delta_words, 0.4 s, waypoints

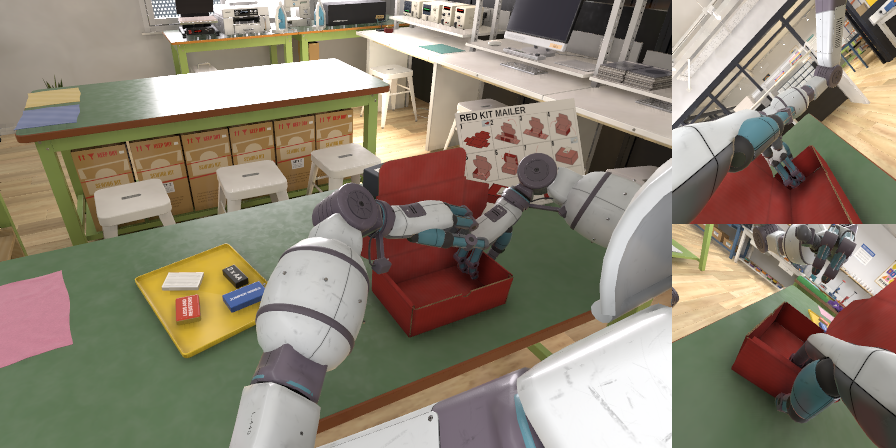R 327 658 858, -10 100 0, -90 -9 -42, 6, tips 21 46 152, 30 73 153, 5 71 154. L 201 519 731, 38 86 33, -83 48 -29, 0, tips 83 -118 99, 32 -89 123, 7 -92 130. Base. Camera 685, 0 53 85, 100 1 0

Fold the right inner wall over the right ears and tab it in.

R down 3 tipaway 0 close 5t500505499i500500501m500496499 L right 64 down 11 away 30 tipaway 0 open 1t500500500i500517484m501519482 B500500500
